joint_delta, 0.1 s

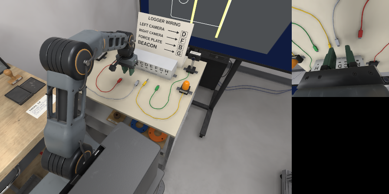R joints 75 29 91 0 60 8, 193 -476 132, 0 0 -100, 99 14 0, 28. Torso joints 396. Base. Camera -237 -29 706, 35 -49 -80, -83 -56 -3

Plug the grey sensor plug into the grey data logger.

R524555460500479499500 B500500500
